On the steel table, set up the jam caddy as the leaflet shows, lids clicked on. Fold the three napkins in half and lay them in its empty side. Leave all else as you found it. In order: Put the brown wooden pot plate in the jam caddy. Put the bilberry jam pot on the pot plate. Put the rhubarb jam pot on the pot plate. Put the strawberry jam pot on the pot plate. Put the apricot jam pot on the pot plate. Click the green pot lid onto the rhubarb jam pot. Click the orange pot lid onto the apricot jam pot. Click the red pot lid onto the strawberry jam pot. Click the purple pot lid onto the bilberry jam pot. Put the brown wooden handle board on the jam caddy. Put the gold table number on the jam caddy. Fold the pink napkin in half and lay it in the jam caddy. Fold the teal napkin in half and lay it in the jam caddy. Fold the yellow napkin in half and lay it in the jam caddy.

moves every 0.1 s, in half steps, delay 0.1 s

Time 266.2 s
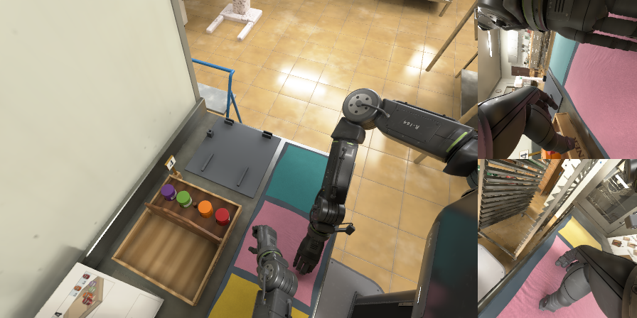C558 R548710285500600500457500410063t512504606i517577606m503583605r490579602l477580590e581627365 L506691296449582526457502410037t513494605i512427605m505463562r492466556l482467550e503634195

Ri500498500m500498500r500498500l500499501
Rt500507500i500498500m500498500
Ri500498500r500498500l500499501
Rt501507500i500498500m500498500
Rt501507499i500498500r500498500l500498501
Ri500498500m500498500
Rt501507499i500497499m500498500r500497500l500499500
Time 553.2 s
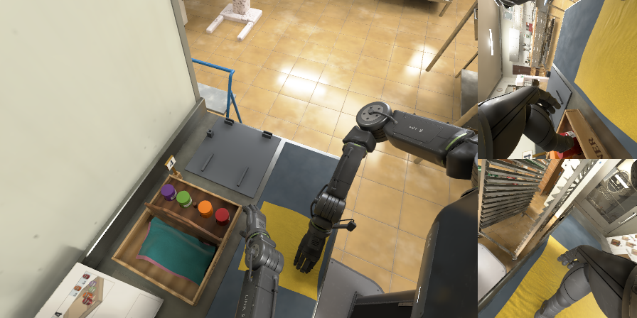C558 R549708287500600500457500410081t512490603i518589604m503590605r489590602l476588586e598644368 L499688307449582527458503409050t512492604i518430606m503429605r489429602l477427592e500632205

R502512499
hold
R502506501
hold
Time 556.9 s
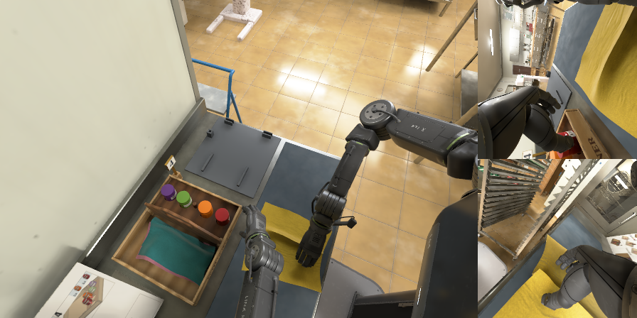C558 R551710290500600500457500410066t512501604i518580605m504579605r489578602l477578590e600643369 L499688307449582527458503409050t512492604i518430606m503429605r489429602l477427592e500632205

Rt500499500r500498500l500499501
Rt501526503i500490501m500493501r500496500l500497502
Rt500510502i500498500m500497500r500501500l500501500
R502502501505500497500t500503501i500503500m500500501r500505500l500504498
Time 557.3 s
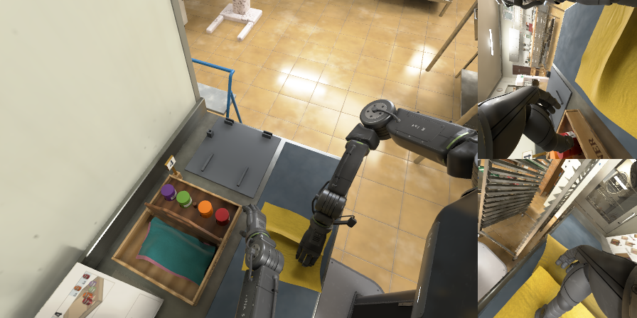C558 R551710290499600499457499410068t513498604i518576606m504580605r489575602l477577591e601643369 L499688307449582527458503409050t512492604i518430606m503429605r489429602l477427592e500632205

R501502498509500496500i500506499
R499500496512500493500t500496500i500509499m500505500r500505500l500504498
R498498491517500492500t500497500i500507499m500505501
R496498491515500492500t500498500i500502500m500506501
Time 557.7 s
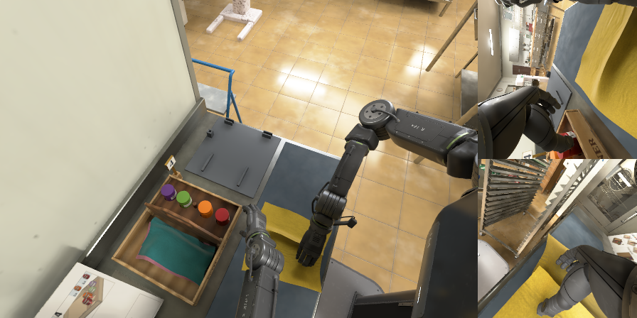C558 R551710290501600503457503410070t513498605i518581605m504579605r489581602l477579590e599643369 L499688307449582527458503409050t512492604i518430606m503429605r489429602l477427592e500632205

R497500489i500499501
R495502488i500498501m499509501
R495502488m499511500
R496504486m499513500
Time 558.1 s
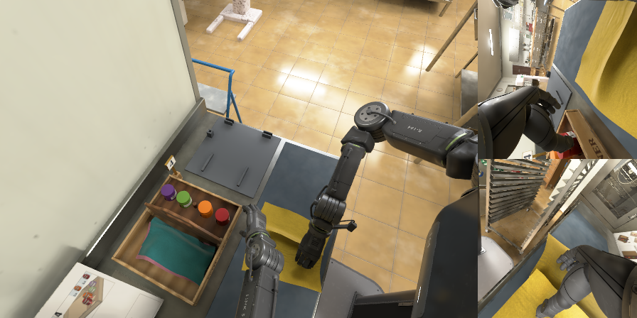C558 R550709289504600508457509410071t512496605i518583605m504576605r489583603l477581590e595643367 L499688307449582527458503409050t512492604i518430606m503429605r489429602l477427592e500632205

R496504486m499514500
R496504486m499515499
R496504486m500516499
R496504486m500516499
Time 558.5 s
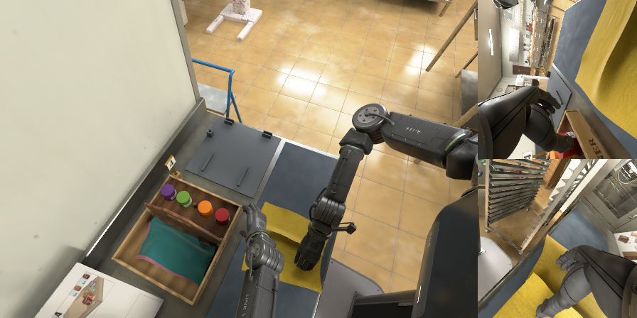C558 R549709287504600509457510410072t512496605i518583606m503579605r489583603l477581589e593644366 L499688308449582527458503409050t512492604i518430606m503429605r489429602l477427592e500632205

R496504484m500515499
R496504484m500515499e484500491
R496504486
R496504486m500513498
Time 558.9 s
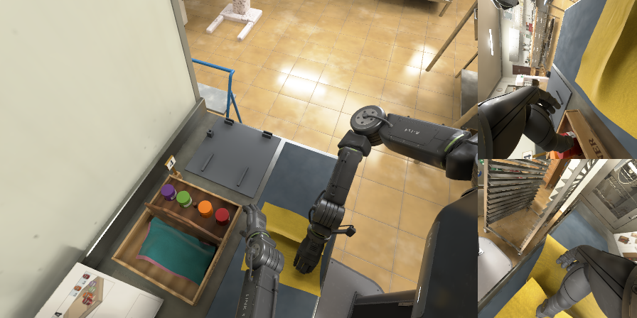C558 R548709285504600508457509410075t512496605i518583606m503583605r489583603l477581589e592644364 L499688308449582527458503409050t512492604i518430606m503429605r489429602l477427592e500632205

R496504486
R496504486
R496504486m500508499
R496504486
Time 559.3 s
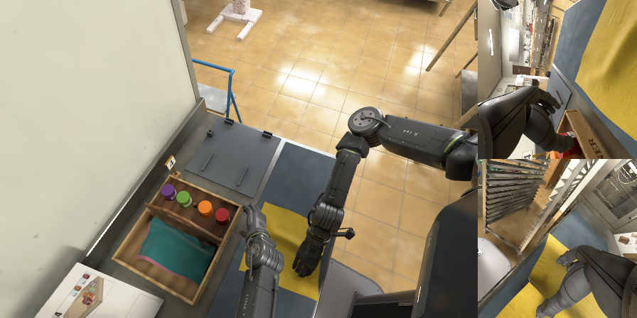C558 R548709284504600509457509410077t512496605i518583606m503587605r489583603l477581589e590645364 L499688307449582527458503409050t512492604i518430606m503429605r489429602l477427592e500632205

R496504486m500506500
R496504486i500501499m500505500
R496504486m500505500
R496504486m500506500
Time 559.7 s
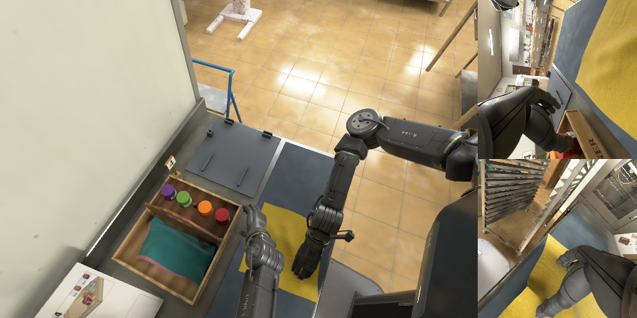C558 R547709282504600508457509410075t512496605i518582605m503584605r489583603l477582589e589646362 L499688307449582527458503409050t512492604i518430606m503429605r489429602l477427592e500632205

R496504486m500507500
R496504486
R496504486m500509499
R496504486
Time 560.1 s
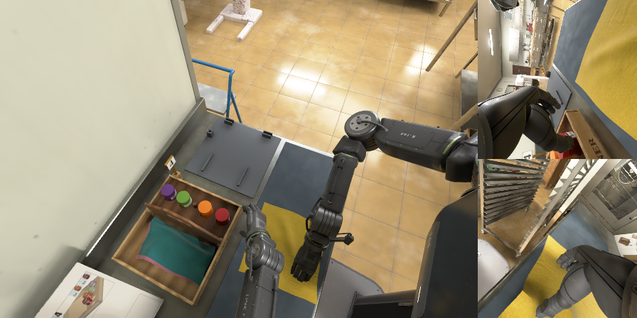C558 R546709280504600509457509410074t512496605i518583605m503581606r489583603l477582589e587646361 L499688307449582527458503409050t512492604i518430606m503429605r489429602l477427592e500632205

R496504484m500511499
R498504487
Rm500511499
hold
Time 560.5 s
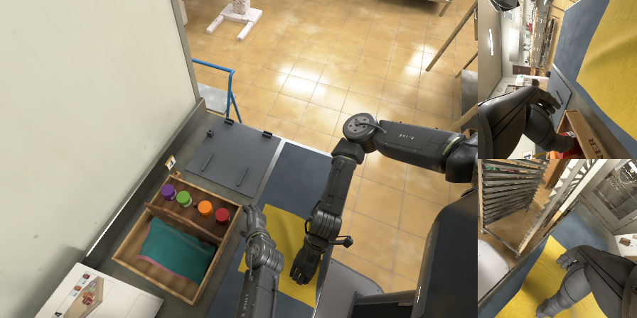C558 R545709278504600509457510410074t512496605i518583605m503581605r489583603l477582589e586647359 L499688307449582527458503409050t512492604i518430606m503429605r489429602l477427592e500632205

Rm500512499
hold
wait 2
R502494499498500501500t500503501i500496501m500501501r500496500l500498501
R504486499495500503500t500514502i500491502m500496501r500493500l500496502
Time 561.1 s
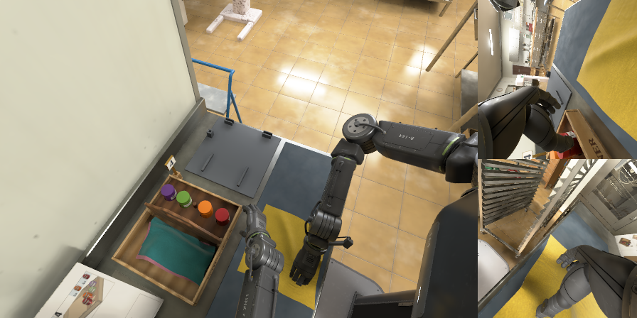C558 R545709278504600508457509410075t513496605i518582605m503585605r489582603l477581589e586647360 L499688307449582527458503409050t512492604i518430606m503429605r489429602l477427592e500632205

R511482505490500505500t500504500i500494500m500495500r500497500l500497501
R517484513488500507500t500503499m500494500r500496500l500496502
R524490519488500505500t500503498i500499499m500492499r500496500l500495501
R523494521491500504500t500500499i500496500m500495500
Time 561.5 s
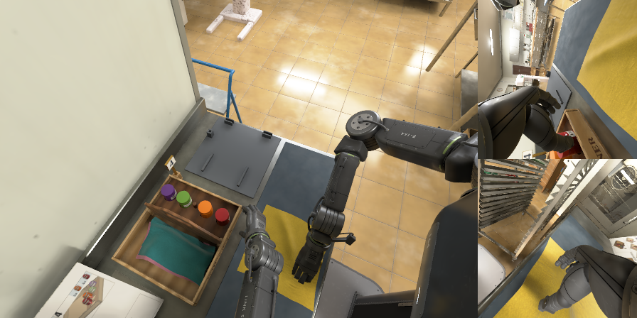C558 R547706279501600502457502410061t513503605i518576605m503578605r489576602l477575592e591646363 L499688307449582527458503409050t512492604i518430606m503429605r489429602l477427592e500632205

Rt500503500m500495500r500496500
Rt500504500m500499500
Rt501517499i500492500m500496500
R502500499t500502500i500499500m500499500
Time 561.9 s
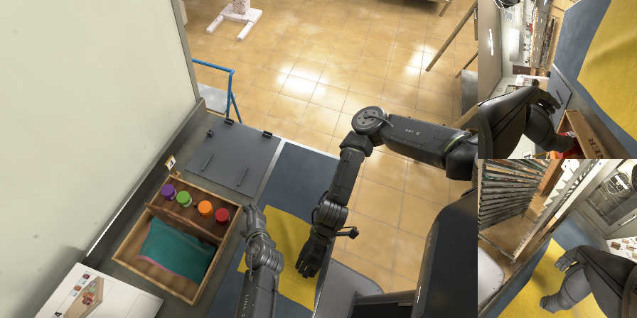C558 R549706281500600500457500410049t513510605i518570605m504573605r489572602l477573592e594646365 L499688307449582527458503409050t512492604i518430606m503429605r489429602l477427592e500632205

Rm500498500
hold
hold
hold
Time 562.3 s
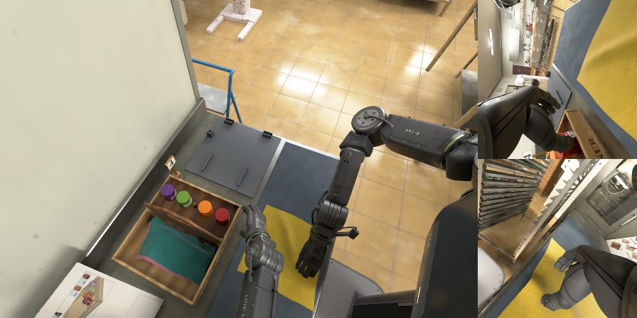C558 R549706281500600500457500410050t512508605i518571605m504571605r489572602l477573592e594646365 L499688307449582527458503409050t512492604i518430606m503429605r489429602l477427592e500632205

R502502501
R502506501
R502508501
R502508499
R502508499
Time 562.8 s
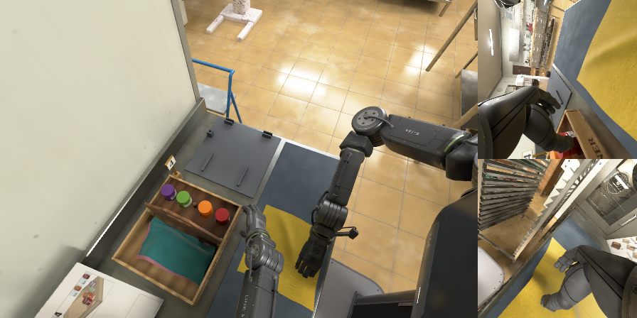C558 R549707281500600500457500410050t512508605i518571605m504571605r489572602l477573592e594646365 L499688307449582527458503409050t512492604i518430606m503429605r489429602l477427592e500632205

R502508499
R502508499
R502508499
R502508499
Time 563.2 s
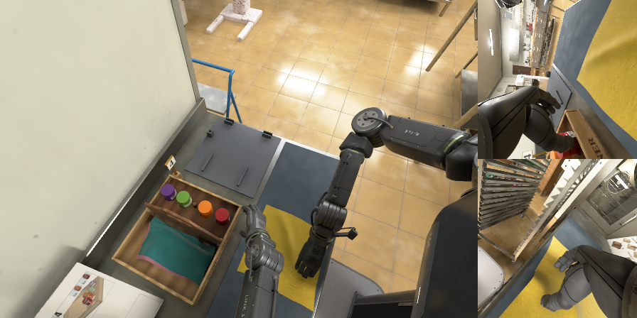C558 R549709281500600500457500410050t512508605i518571605m504571605r489572603l477573592e594647365 L499688307449582527458503409050t512492604i518430606m503429605r489429602l477427592e500632205

R502508501
R502508501
R502508501
hold
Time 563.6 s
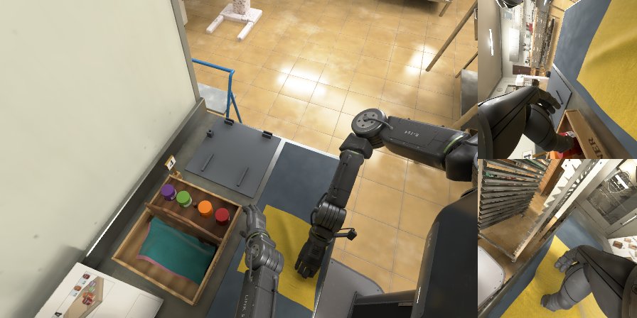C558 R549710281500600500457500410050t513508605i518571605m504571605r489572602l477573592e595647364 L499688307449582527458503409050t512492604i518430606m503429605r489429602l477427592e500632205

hold
hold
Rt500506500i500497500m500498500r500495500l500496500
Rt501520497i500490499m500495499r500493500l500494500
Rt502532493i500483498m500491499
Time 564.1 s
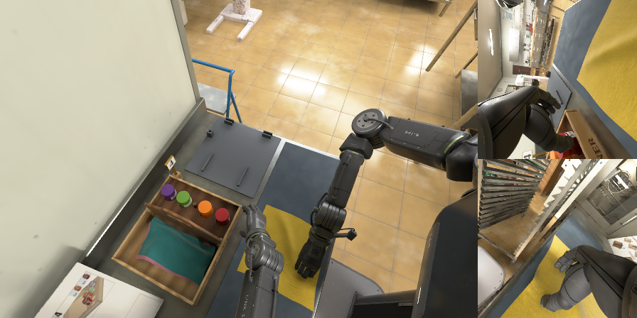C558 R549710281500600500457500410050t513508605i518570605m503571605r489570603l477571592e595647364 L499688307449582527458503409050t512492604i518430606m503429605r489429602l477427592e500632205

Rt503535491i499482497m500490498l500497500
Rt502520495m500492499r500494500l500494500
Rt499480505i500502501m500501502r500500499l500499500
Rt498470507i501513502m500508502r500505500l500506500
